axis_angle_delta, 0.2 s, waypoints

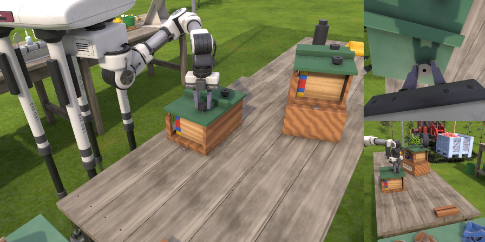R 593 -4 177, 0 0 -100, 99 17 0, 33. Base. Camera 905 -844 672, -36 77 -53, 91 40 -5

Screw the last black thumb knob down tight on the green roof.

position: 0.0 0.0 -0.4; rotation: -0.83 0.55 -0.06 0.2; gripper: 0.1
base: 0.0 0.0 0.0
